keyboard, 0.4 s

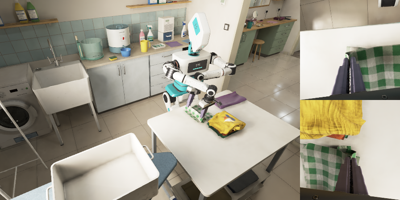R 384 891 1041, -8 99 14, -85 1 -53, 2. L 302 893 1182, -27 94 -22, 80 34 49, 4. Base. Camera 952, -1 57 82, 100 3 0

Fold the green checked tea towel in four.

R> z23 L> z22
